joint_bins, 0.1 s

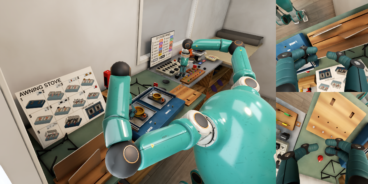R joints 139 82 -105 95 -69 84 87, 542 -309 135, 0 0 -100, -63 77 0, 16, tips 0 -17 129, 12 16 130, -12 16 130. L joints 144 120 -83 125 -62 109 115, 331 391 224, 0 0 -100, 25 97 0, 20, tips 0 19 129, 12 -18 131, -12 -18 131. Torso joints 347. Base. Camera -137 725 752, 62 -56 -55, -64 -76 5

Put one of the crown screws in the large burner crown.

123 128 120 127 126 117 124 31 128 128 128 128 128 128 128 128 128 128 128 128 128 128 128 128 41 128 128 128 128 128 128 128 128 128 128 128 128 128
